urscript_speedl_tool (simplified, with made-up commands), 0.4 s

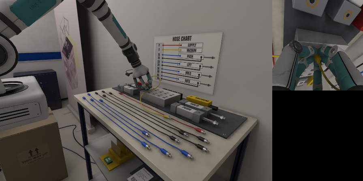R 69 253 859, 42 90 5, 90 -43 6, 6, tips 0 -15 142, 11 -3 145, 5 7 144, -5 7 145, -12 -2 145. Base. Camera 324, 0 30 95, 100 1 0

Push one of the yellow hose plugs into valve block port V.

speedl(in_tool([0.004, 0.011, -0.022, -0.01, 0.00, -0.02]), a=5)
rq_move(235)
set_thumb([0.000, 0.000, 0.000])
set_index([0.000, 0.000, 0.000])
set_middle([0.000, 0.000, 0.000])
set_ring([0.000, 0.000, 0.000])
set_little([0.000, 0.000, 0.000])
set_base([0.001, -0.001, 0.000])
